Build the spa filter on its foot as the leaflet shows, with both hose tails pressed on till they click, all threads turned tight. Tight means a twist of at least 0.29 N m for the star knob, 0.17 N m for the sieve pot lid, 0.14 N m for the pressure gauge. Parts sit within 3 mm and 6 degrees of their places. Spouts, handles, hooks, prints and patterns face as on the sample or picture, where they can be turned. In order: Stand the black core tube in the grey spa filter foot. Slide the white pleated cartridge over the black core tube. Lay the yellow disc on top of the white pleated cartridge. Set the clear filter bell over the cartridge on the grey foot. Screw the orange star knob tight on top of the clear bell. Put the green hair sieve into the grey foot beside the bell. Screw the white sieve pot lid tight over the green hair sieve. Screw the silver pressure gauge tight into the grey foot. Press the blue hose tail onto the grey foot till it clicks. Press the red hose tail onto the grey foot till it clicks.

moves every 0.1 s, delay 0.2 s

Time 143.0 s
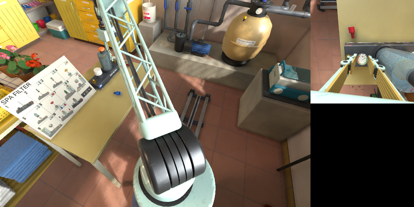C551 R413684521500600500440500420043e452544424

hold
hold
hold
R500501500500499500510
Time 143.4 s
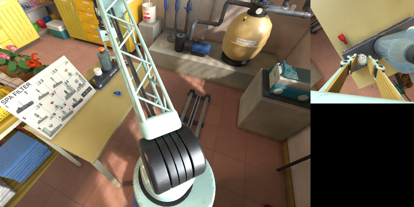C551 R413684521500600500414500448043e452544424

hold
R500501500500497500500
R500500500500493500500
R500499500500480500500
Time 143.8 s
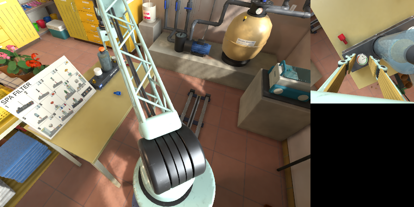C551 R413684521500600500415500448054e452544424

R500499500500467500500
R500500500500459500500
R500500500500457500500
R500500500500457500500
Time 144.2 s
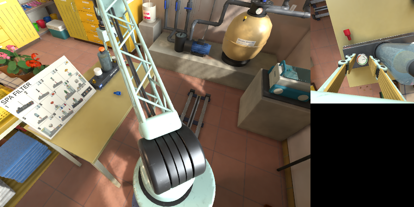C551 R413684521500600500437500422054e452544424

R500500500500458500500
R500500500499458500500
R500500500499458500500
R500500500500458500500
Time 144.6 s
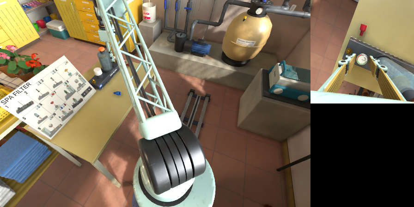C551 R413684521500600500493500400054e452544424

R500500500500458500500
R500500500500458500500
R500500500500458500500
R500500500500458500500
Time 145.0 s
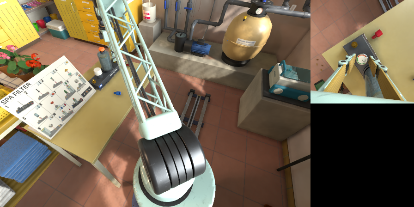C551 R413684521500600500551500414054e452544424

R500500500500458500500
R500501500500458500500
R500500500500457500500
R500499500500457500500
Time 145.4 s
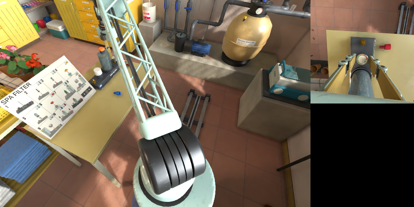C551 R413684521500600500591500459054e452544424

R500500500500458500500
R500500500500458500500
R500500500500458500500
R500500500500458500500
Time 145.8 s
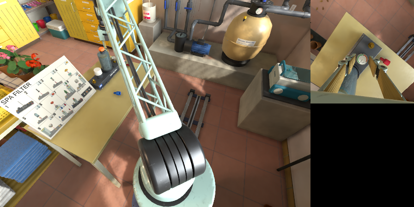C551 R413684521500600500598500518054e452544424

R500500500500458500500
R500500500500458500500
R500500500500458500500
R500500500500458500500
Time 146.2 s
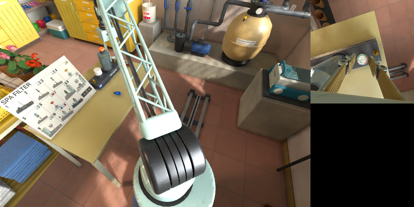C551 R413684521500600500570500571054e452544424

R500500500500458500500
R500500500500458500500
R500500500500458500500
R500501500500458500500
